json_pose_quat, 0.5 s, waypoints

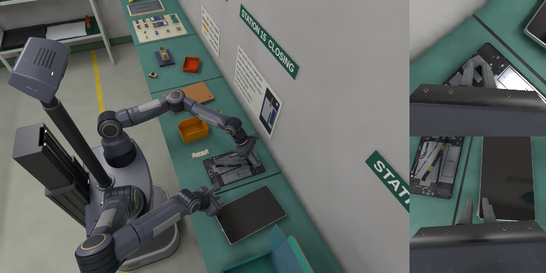R 432 -296 909, 61 16 -78, 26 -97 0, 18. L 692 -123 823, 40 -51 -77, -75 -66 5, 16. Base. Camera 248 -677 1897, 19 58 -80, 95 -32 -1
{"right": {"position": [0.432, -0.296, 0.909], "rotation": [0.043, -0.935, -0.123, -0.330], "gripper": 0.018}, "left": {"position": [0.692, -0.123, 0.823], "rotation": [0.161, 0.859, -0.380, 0.302], "gripper": 0.016}, "base": [0.000, 0.000, 0.000]}

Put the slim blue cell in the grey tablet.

{"right": {"position": [0.433, -0.296, 0.909]}, "left": {"position": [0.687, -0.101, 0.867], "rotation": [0.154, 0.871, -0.370, 0.286], "gripper": 0.056}}
